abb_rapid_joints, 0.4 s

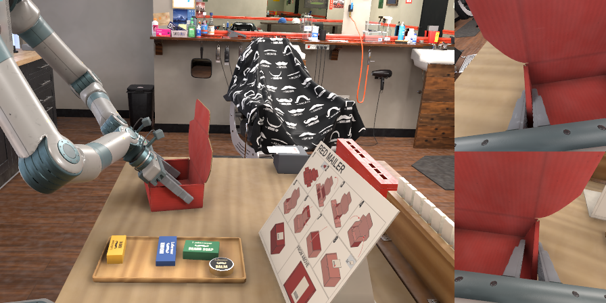R joints 29 29 -71 104 -7 -70 76, 604 -118 38, 72 1 -70, 1 -100 -1, 25. L joints 36 29 -86 102 -12 -73 90, 599 109 29, 77 1 -64, 1 -100 0, 9. Torso joints 866. Base. Camera 397 -1377 594, 24 92 -31, 97 -24 3
T_ROB_R: MoveAbsJ [29.1,29.3,-71.3,103.5,-7.4,-70.2,76.3], vmax, fine, tool0;
T_ROB_R: g_MoveTo 24.5;
T_ROB_L: MoveAbsJ [36.1,28.8,-85.5,101.7,-12.4,-72.8,90.4], vmax, fine, tool0;
T_ROB_L: g_MoveTo 9.2;
Set_torso [865.7];
Set_base [0.0,0.0,0.0];

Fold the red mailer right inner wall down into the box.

T_ROB_R: MoveAbsJ [27.1,30.0,-71.4,104.0,-13.6,-69.0,78.6], vmax, fine, tool0;
T_ROB_R: g_MoveTo 0.0;
T_ROB_L: MoveAbsJ [35.8,28.8,-85.8,100.9,-12.9,-72.2,90.7], vmax, fine, tool0;
T_ROB_L: g_MoveTo 0.0;
